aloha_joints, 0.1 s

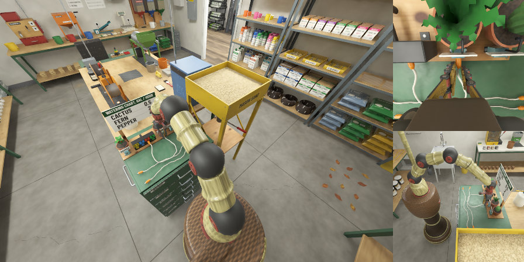R joints 7 40 26 64 0 49 -9, 738 -87 53, -1 0 -100, 2 -100 0, 14. Torso joints 438. Base. Camera 44 141 907, 50 -41 -76, -63 -77 0
[0.124, 0.695, 0.462, 1.123, 0.002, 0.860, -0.149, 0.10, 0.438, 0.000, 0.000, 0.000]

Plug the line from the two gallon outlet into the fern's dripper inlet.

[0.123, 0.673, 0.462, 1.137, 0.002, 0.870, -0.157, 0.26, 0.438, 0.000, 0.000, 0.000]
